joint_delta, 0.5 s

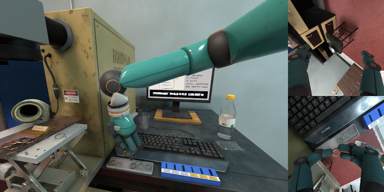R joints 82 53 -82 98 74 -81 -127, 477 -202 812, 5 -17 -99, -98 -22 -1, 13, tips 0 -16 129, 12 12 129, -12 17 131. L joints -48 15 -4 98 -25 20 -2, 94 322 613, 82 -8 -57, -41 60 -68, 126, tips 0 75 145, 12 -74 147, -12 -74 147. Torso joints 468. Base. Head -36 12. Camera 183 -55 1072, 79 -58 -21, -59 -81 0

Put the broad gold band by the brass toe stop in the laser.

R610514511679525393499487t500503499i500499500m500495498 L500501499498500499500500 T501 B500500500
